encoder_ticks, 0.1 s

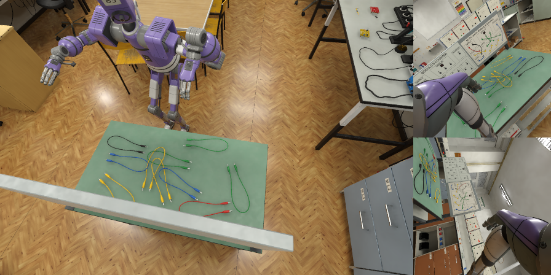R joints 1 61 33 125 87 -21 -57, 504 -340 240, 88 -6 -47, 36 73 59, 96, tips 15 -12 123, 21 106 124, 4 106 125, -13 107 122. L joints 15 78 64 110 88 -108 10, 343 470 333, 0 0 -100, -100 0 0, 96, tips 15 12 123, 21 -106 124, 4 -106 125, -13 -107 122. Torso joints 431. Base. Camera 913 825 1018, -44 -22 -87, -37 93 -4
2057,2738,2425,3473,3035,1813,1401,96,15,-12,123,21,106,124,4,106,125,-13,107,122,2220,2935,2780,3302,3047,824,2159,96,15,12,123,21,-106,124,4,-106,125,-13,-107,122,431,0,0,2048

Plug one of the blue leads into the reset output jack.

1982,2735,2526,3454,3159,1682,1556,96,15,-12,123,21,106,124,4,106,125,-13,107,122,2220,2935,2780,3302,3046,824,2159,96,15,12,123,21,-106,124,4,-106,125,-13,-107,122,431,0,0,2048
